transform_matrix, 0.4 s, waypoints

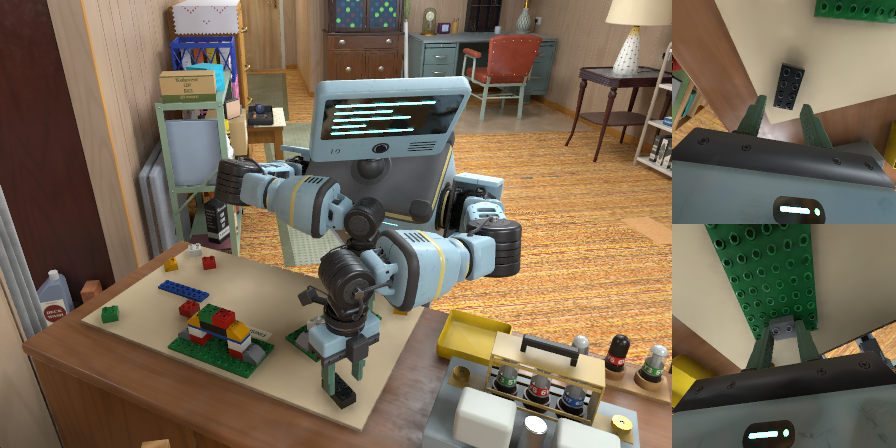R 424 85 36, 0 0 -100, -34 -94 0, 30. L 667 156 60, -1 -2 -100, -87 49 0, 48. Base. Camera 1234 415 682, -80 -39 -46, -44 90 0
right matrix: 0.940 -0.342 0.004 0.424 -0.342 -0.940 -0.005 0.085 0.005 0.003 -1.000 0.036; gripper: 0.030
left matrix: -0.489 -0.872 -0.007 0.667 -0.872 0.489 -0.016 0.156 0.017 -0.002 -1.000 0.060; gripper: 0.048
base: 0.000 0.000 0.000

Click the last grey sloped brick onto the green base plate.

right gripper: 0.044
left matrix: -0.489 -0.872 -0.008 0.668 -0.872 0.489 -0.016 0.157 0.018 -0.001 -1.000 0.060
